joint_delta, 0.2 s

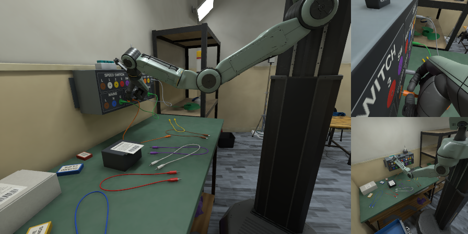R joints 55 52 62 -37 -100 113, 408 -687 1021, 24 -42 -87, -96 -22 -16, 0, tips 21 43 128, 25 67 132, 9 54 76, -14 52 67. Torso joints 636. Base. Camera 868 90 1173, -69 -67 -28, -69 73 -3

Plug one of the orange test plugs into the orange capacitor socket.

R502515468502515510500t506524486i505476481m500500500r500500500 B500500500
